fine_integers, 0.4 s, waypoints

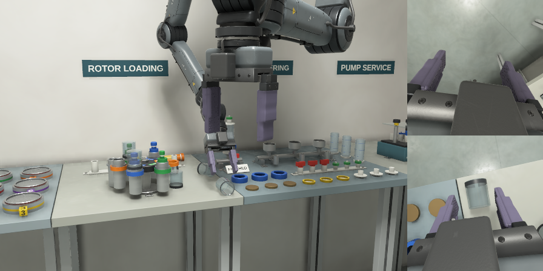R 73 -101 73, 30 49 -82, 86 -51 1, 63. L 505 295 301, 0 0 -100, 0 -100 0, 94. Base. Camera 957 655 394, -71 -68 -18, -69 72 0
7306,-10081,7346,-23883,-13585,-7544,6261,50493,29454,30097,-31410,-10,-7,9400,0,0,0

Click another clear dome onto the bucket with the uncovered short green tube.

7289,-10212,3694,-24348,-12949,-7622,6261,50487,29436,30085,-31414,-8,-5,9400,-3,-3,0
